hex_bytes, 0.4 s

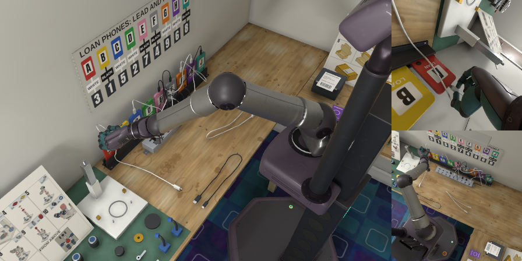R -345 999 833, -79 19 58, -51 32 -80, 1, tips 17 35 106, 18 57 108, 7 45 63, -10 43 56, -22 41 51. Base. Camera 1168, 0 76 65, 100 0 0

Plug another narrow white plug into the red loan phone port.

8067FF7FE800800800FFF800800800800800800800800800800800800800800800800800800
